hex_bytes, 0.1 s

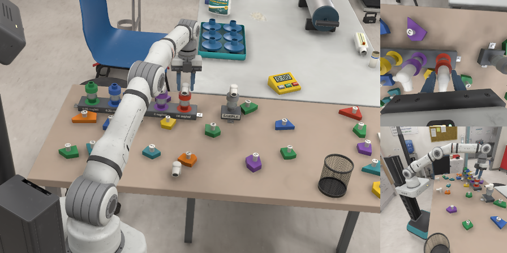R 35 984 1636, 1 99 -12, 100 0 8, 38. Base. Camera 1109, 3 58 81, 100 -5 0

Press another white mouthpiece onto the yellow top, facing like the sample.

8008008008008008009B2800800800
